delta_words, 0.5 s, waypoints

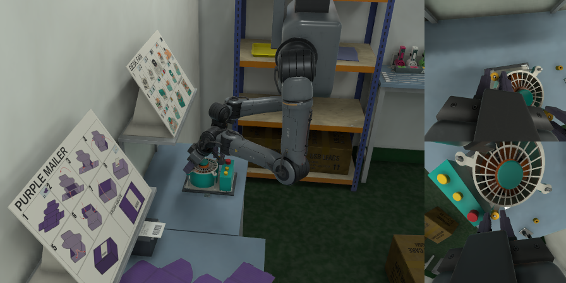R 26 1030 1616, 0 100 0, -90 0 44, 23. L -100 1028 1515, -47 85 24, 44 0 90, 22. Base. Camera 1134, 0 51 86, 100 0 0

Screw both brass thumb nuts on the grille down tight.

R left 3 near 5 tipaway 0 close 7 L left 1 near 1 tipaway 0 close 7 B500500500
